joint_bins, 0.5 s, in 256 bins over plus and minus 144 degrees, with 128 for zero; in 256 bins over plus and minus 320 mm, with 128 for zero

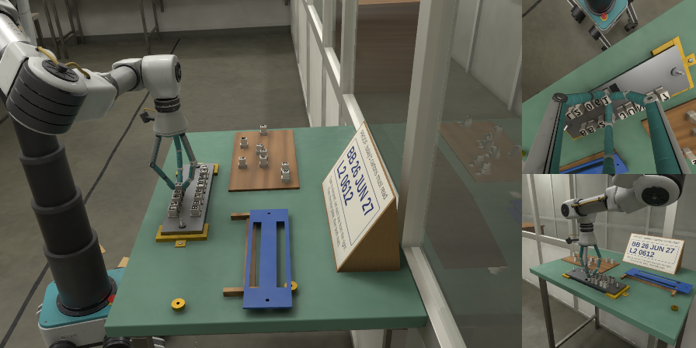R joints 52 62 -88 133 54 -83 57, 366 -234 51, -1 -5 -100, 95 30 -3, 12, tips 0 -15 199, 6 3 197, -13 7 199. Torso joints 523. Base. Camera 382 -1311 680, 16 85 -50, 98 -21 -5

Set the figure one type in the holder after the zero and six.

127 128 128 127 127 129 128 0 128 129 128 128 128 128 128 128 128 128 128 128 128
